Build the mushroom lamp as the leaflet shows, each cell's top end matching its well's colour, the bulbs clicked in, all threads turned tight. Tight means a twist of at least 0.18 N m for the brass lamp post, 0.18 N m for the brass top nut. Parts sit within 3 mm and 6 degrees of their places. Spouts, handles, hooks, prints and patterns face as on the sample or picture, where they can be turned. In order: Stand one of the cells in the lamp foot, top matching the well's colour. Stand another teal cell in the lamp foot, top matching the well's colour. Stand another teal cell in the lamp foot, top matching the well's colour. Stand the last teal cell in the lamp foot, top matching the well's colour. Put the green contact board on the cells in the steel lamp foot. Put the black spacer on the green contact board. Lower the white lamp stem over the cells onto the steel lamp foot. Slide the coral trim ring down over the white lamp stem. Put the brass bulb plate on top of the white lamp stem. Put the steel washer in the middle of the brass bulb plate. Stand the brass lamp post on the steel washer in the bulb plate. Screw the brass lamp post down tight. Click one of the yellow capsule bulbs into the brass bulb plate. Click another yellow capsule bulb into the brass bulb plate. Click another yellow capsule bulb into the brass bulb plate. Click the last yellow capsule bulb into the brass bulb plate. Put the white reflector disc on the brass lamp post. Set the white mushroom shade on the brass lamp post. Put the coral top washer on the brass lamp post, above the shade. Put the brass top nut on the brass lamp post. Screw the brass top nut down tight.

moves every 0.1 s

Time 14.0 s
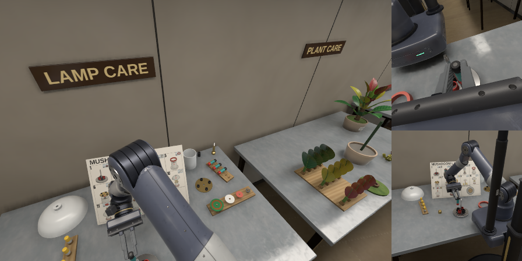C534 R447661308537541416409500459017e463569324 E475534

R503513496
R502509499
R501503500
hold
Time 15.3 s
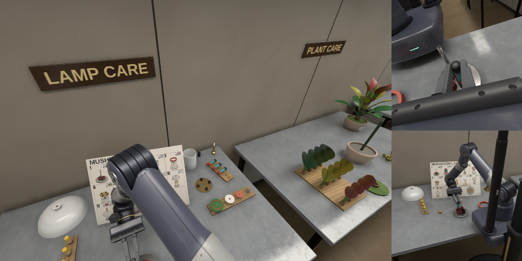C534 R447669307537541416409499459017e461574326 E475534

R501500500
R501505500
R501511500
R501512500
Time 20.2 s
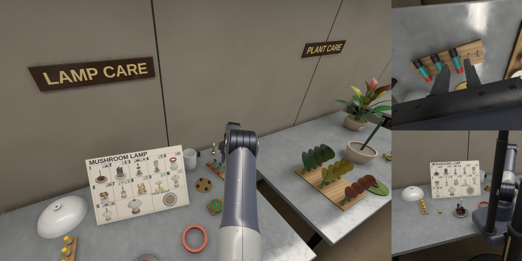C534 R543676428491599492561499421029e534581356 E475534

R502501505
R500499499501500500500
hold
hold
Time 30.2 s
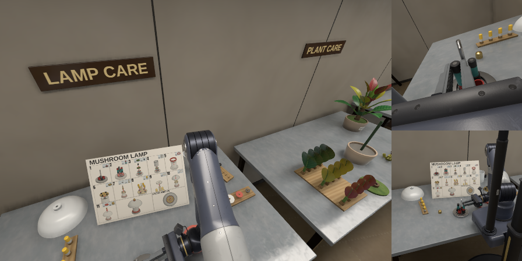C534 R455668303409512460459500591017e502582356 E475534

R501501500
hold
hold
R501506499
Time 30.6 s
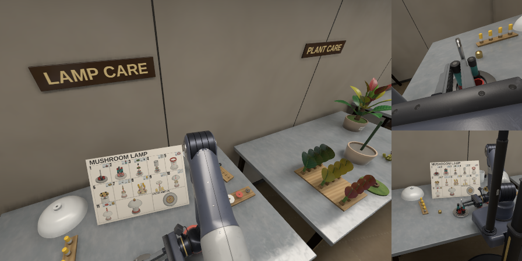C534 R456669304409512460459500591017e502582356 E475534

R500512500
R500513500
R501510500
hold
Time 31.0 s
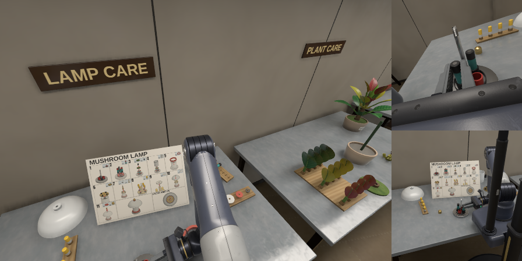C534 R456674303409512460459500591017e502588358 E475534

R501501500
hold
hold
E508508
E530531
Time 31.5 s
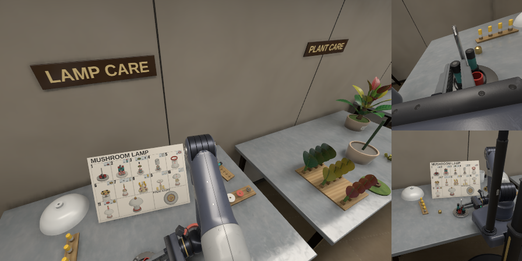C535 R457673304409512461461500592017e504588359 E476535

E555557
E569571
E560563
hold
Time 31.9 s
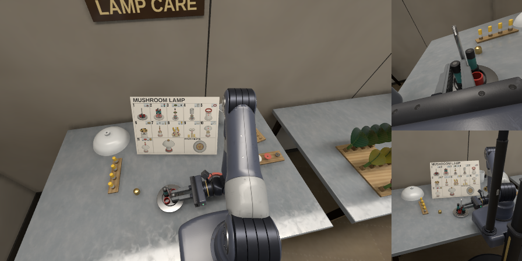C550 R477669316402512486486500599017e536584357 E491551

hold
hold
hold
hold
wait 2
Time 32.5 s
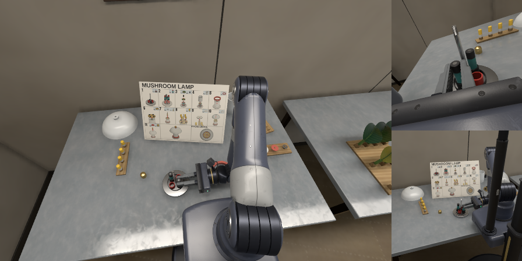C552 R480668317401512489489500599017e540583356 E493553

R500501500500500499512
hold
hold
hold
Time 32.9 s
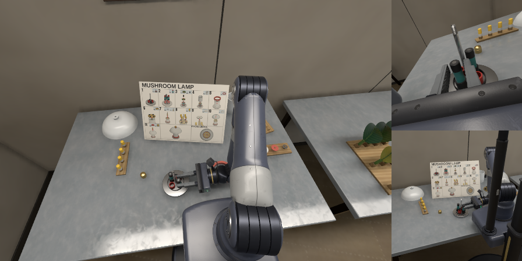C552 R479669318401512489489500599029e540583356 E493553

R505497499
R513492500
R521490505501500498500
R528492514502500494500
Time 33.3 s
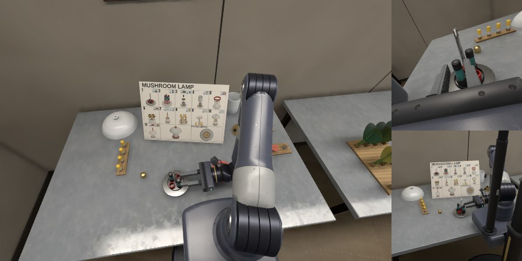C552 R484666319401514489489500599029e547579353 E493553

R532495522503499490500
R534500530504499486500
R535503535505500483500
R535504536505500482500
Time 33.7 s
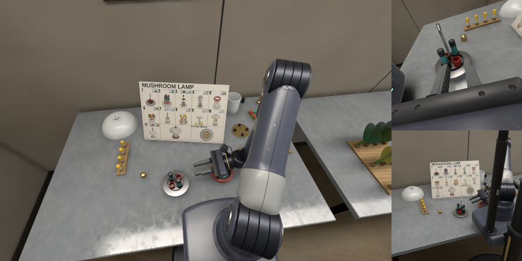C552 R499666331406533490489496599029e556562341 E493553

R535504536505499482500
R536504537505499481500
R537504537506499481500
R537503537505499482500
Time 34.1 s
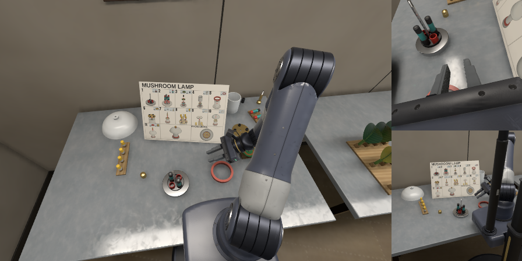C552 R515668347419558493486493599029e556551332 E493553

R537503537505499482500
R537503537505499481500
R537503536505498481500
R537503536505498482500
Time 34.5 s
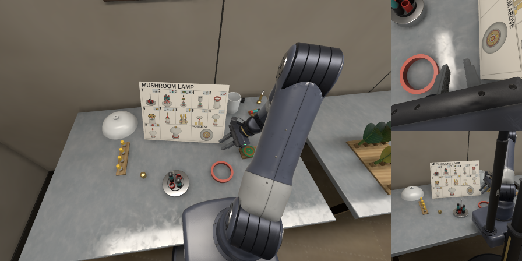C552 R532669363438579496481490598029e554547329 E493553

R537502536504498482500
R538502537504499481500
R539502537504498481500
R539502537504498481500
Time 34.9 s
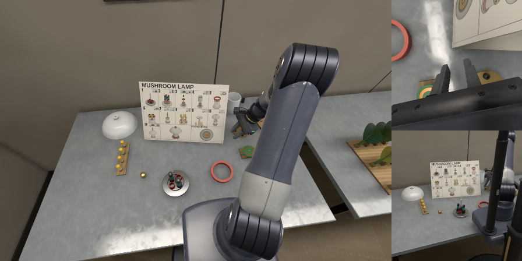C552 R548670379462592499476491597029e554549330 E493553

R538501537504498481500
R538501536504498481500
R538500536504498481500
R539500536504498481500
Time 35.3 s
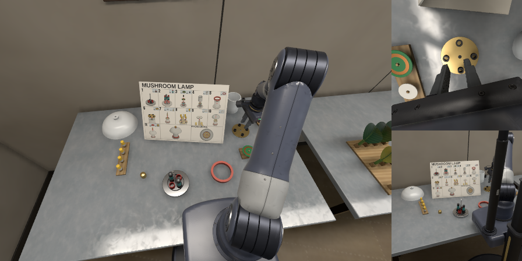C552 R565670396489599504471493595029e553553335 E493553

R538500535503498481500
R539500537503498481500
R535500534502498483500
R531499528502498485500
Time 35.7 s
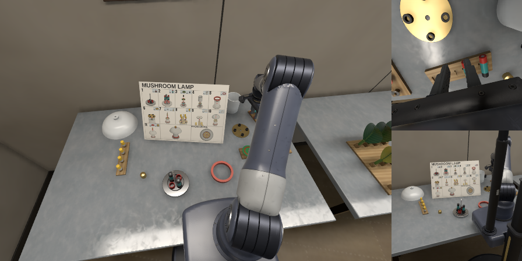C552 R582670411515599508466498594029e553561342 E493553

R521499518502498489500
R510500507
R502500501500500498500
hold
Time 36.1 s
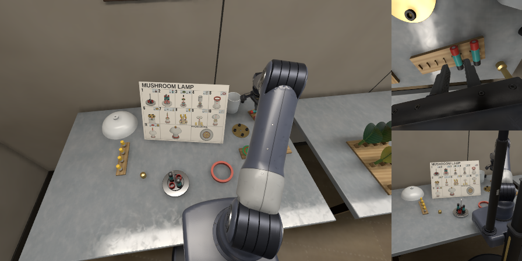C552 R588670417525596509465500594029e554565344 E493553

hold
R499508499
R499517499
R499523499500501501500
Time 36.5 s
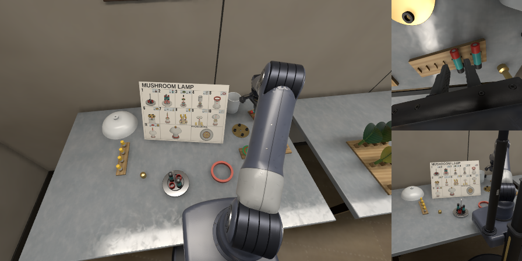C552 R587674417525596509465500594029e554567345 E493553

R500523499
R500519499
R500513499
R500505499
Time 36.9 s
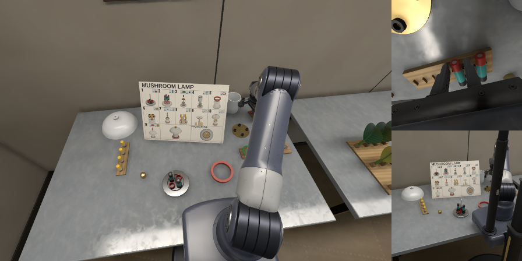C552 R587682417525597509466500594029e554572348 E493553

hold
R500500499
hold
R500500499500500500471
hold
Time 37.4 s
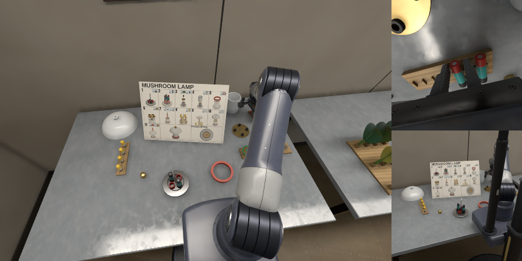C552 R587682417525597509466500594025e555572348 E493553

hold
hold
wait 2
R500499499
R500492499
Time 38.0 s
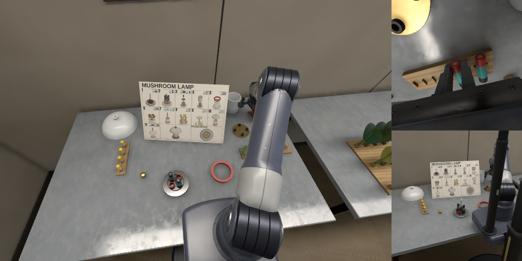C552 R587682417525597509466500594017e555572348 E493553

R499484498
R495478494499499501500
R490476487497498502500
R480477475493497504500
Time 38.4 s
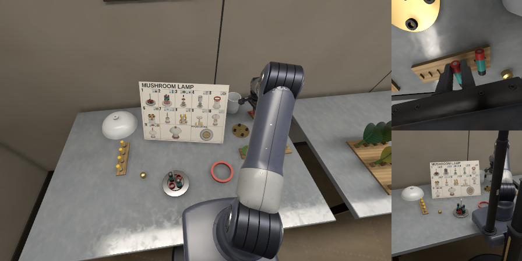C552 R585675414523597507464501593017e553566345 E493553

R471478464490496507500
R467478459488496509500
R466478458488496509500
R466479458488495510500
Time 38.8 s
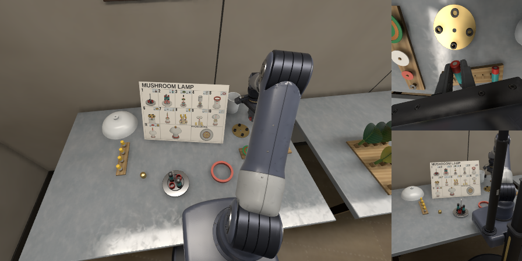C552 R572665398512599493458511590017e549554337 E493553

R465480458488495510500
R464480458488495511500
R463481458488495511500
R463482459488495511500
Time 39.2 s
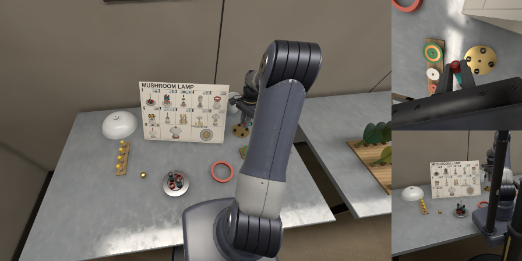C552 R556657381498597477449519584017e544546330 E493553

R462483459488495512500
R461485460488495513500
R460486460488495513500
R459488461487495514500
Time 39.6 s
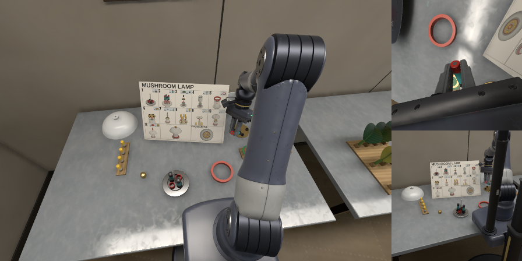C552 R539651363484590460439523576017e540541324 E493553

R459490463488496514500
R459493465488496514500
R459495466488495515500
R459498469488496515500
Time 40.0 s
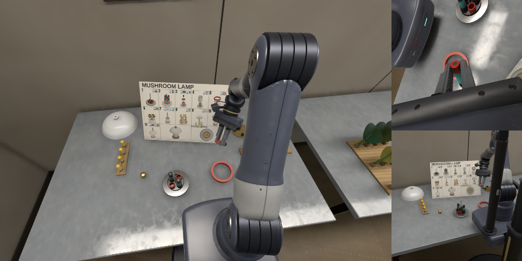C552 R521647349470577444429522567017e536540324 E493553

R460500471489497515500
R459502473489497516500
R459504475489497516500
R459506476489497516500
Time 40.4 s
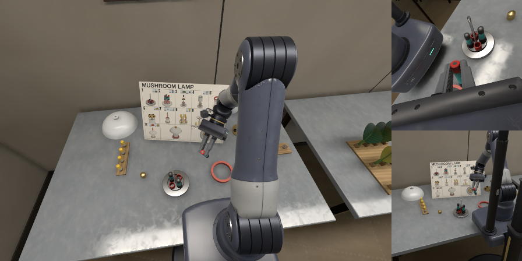C552 R504648337458558431422515561017e530544329 E493553

R461508477490498516500
R460509478490498516500
R461510480490498515500
R466513483492499514500
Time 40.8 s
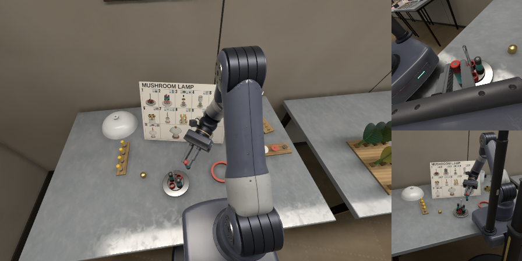C552 R487652328450537422417505556017e522554338 E493553

R474515487494500511500
R486517492496500506500
R496517497
R500511500
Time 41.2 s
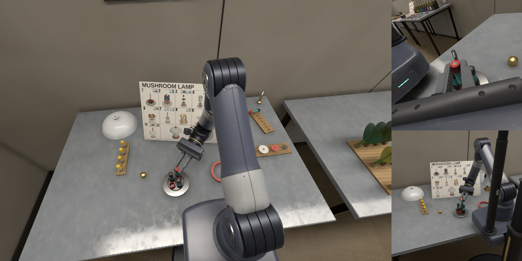C552 R479659324447526419417500555017e516564344 E493553

R501504500
hold
hold
R501503499
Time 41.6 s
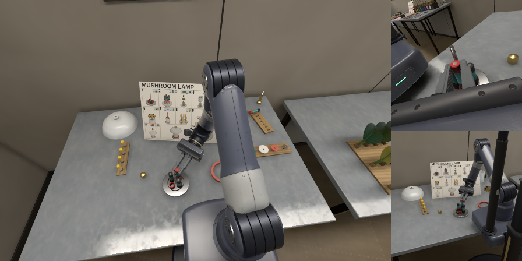C552 R479661324447527420417500555017e516564345 E493553

R501506499500500501500
R501507499
R501506500
hold
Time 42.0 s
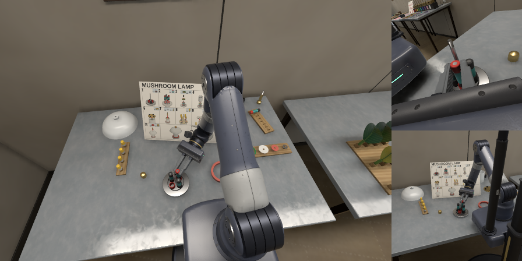C552 R479664324447526420417500555017e516567347 E493553

hold
hold
R500506499
R500512499
R501512500
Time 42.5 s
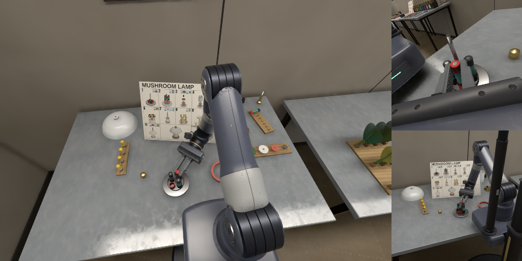C552 R479666324447526420417500555017e516570348 E493553

R501509500
R500505499
hold
hold
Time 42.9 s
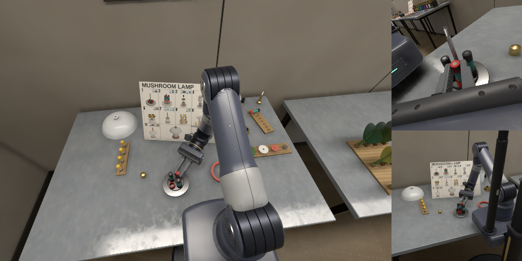C552 R479669324447526420417500555017e515572349 E493553

R500501499500500500512
hold
hold
hold
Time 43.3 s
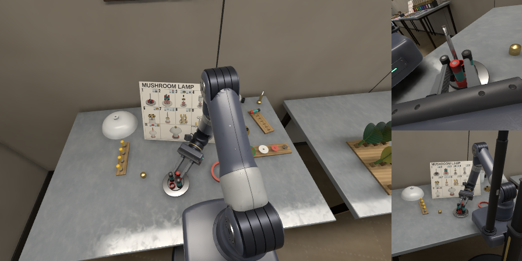C552 R479669324447526419417500555029e515572349 E493553

R504496503
R508490510
R514484516502501499500
R521479519504500497500
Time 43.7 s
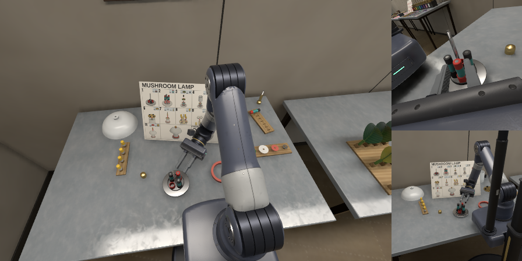C552 R484664329446528420417500556029e519569348 E493553

R529475521506500494500
R536473522508501490500
R540474522510502488500
R541475524511502487500
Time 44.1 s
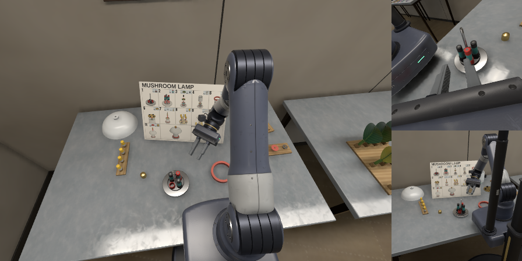C552 R499653340450546426419505558029e529555340 E493553

R541477526511502487500
R542479528512503487500
R543483530512504486500
R543487533512505486500
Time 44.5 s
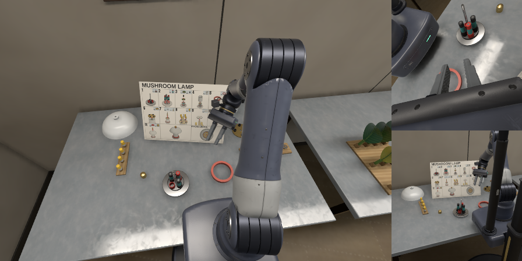C552 R518645352458567439424511564029e537545330 E493553

R542492535512505486500
R542496537512505486500
R540501538511506487500
R541505541512506487500
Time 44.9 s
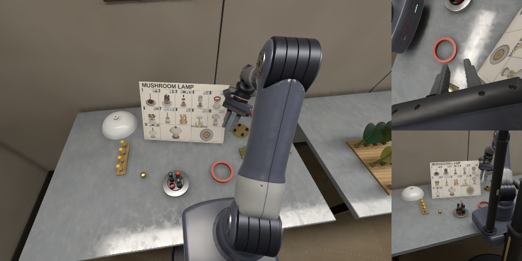C552 R536644369469583455432514572029e542544328 E493553

R540509542512506487500
R538512542511507487500
R537516543511507488500
R536518543511507489500
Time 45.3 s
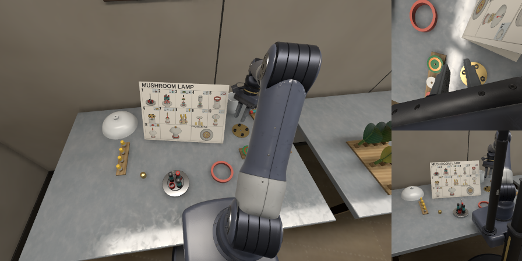C552 R552649387481594472443513581029e546548332 E493553

R535521543511507489500
R534522543511507489500
R533523543511507489500
R532523542511506490500
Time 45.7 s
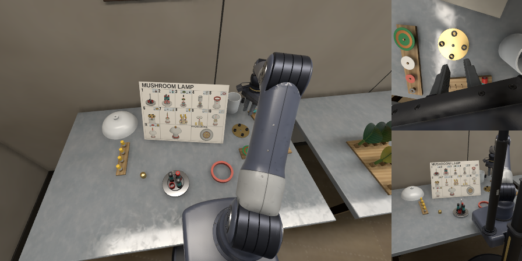C552 R568658406495599488453508588029e551558340 E493553

R531524542510506490500
R531525542510507490500
R527524538509506491500
R522520532508505493500
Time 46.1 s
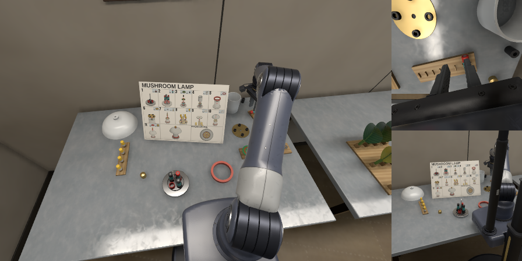C552 R581668422508600500463502593029e555571348 E493553

R514513521506503495500
R507506509
hold
hold
hold
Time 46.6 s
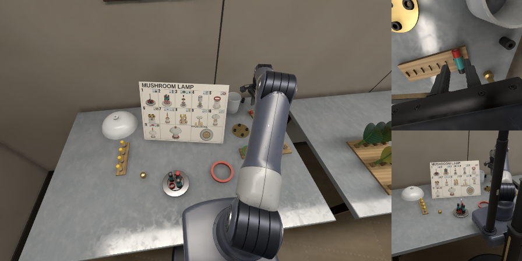C552 R584670427511599504464500593029e556576350 E493553

hold
R499500499
hold
R499500499
R499499499
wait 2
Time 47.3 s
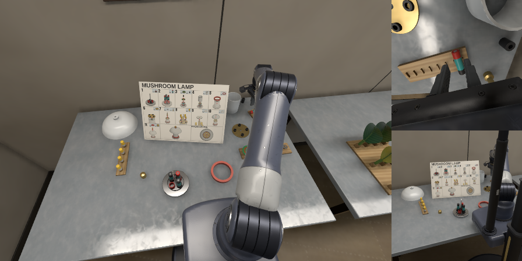C552 R583670426511599504464500593029e555576350 E493553

R500508500500501500500
R500517500
R500523500
R500522499
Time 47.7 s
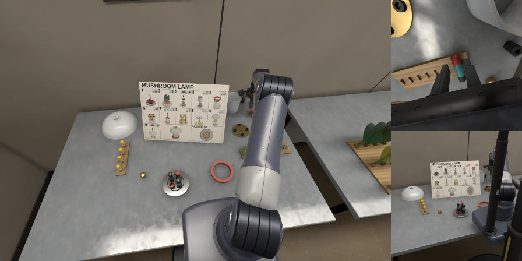C552 R583678427511599504465500594029e556580351 E493553

R500518499
R500512499
R500506499
hold
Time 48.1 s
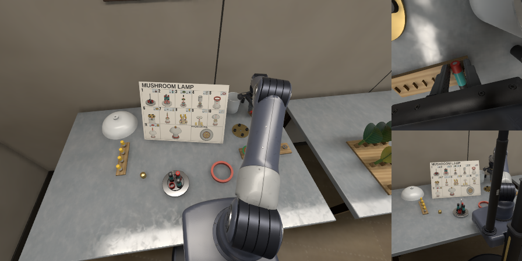C552 R583683427511599504465500594029e556584353 E493553

hold
R500499500500500500471
hold
hold
hold
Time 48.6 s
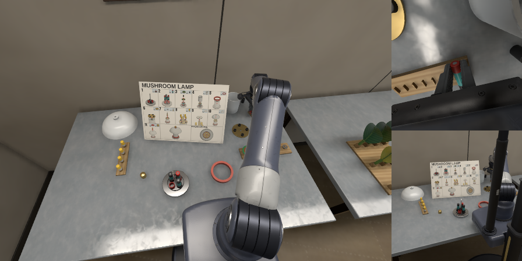C552 R583683427511599504465500594017e556584353 E493553

hold
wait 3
R500495499
R500487499
R499480496501498499500
